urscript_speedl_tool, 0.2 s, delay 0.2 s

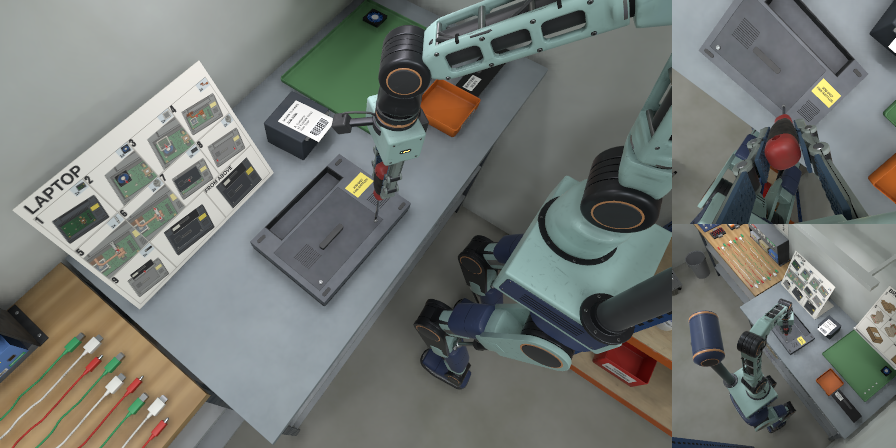R 91 684 433, 0 100 0, -30 0 95, 31. Base. Camera 884, 0 89 45, 100 0 0

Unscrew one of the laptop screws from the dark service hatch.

speedl(in_tool([0.001, -0.005, 0.002, 0.00, 0.00, 2.17]), a=5)
rq_move(254)
set_base([0.000, 0.000, 0.00])
